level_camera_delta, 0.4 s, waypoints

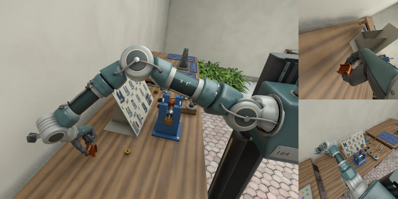R -211 528 496, 36 93 1, -2 0 100, 24, tips 16 27 124, 23 66 125, 6 66 125, -10 40 59, -21 40 54. Base. Camera 1362, 4 49 87, 100 -8 0

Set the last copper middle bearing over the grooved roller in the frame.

R490440450500440500485t501523492i499488496m500488495r500502497l500502497 B500500500
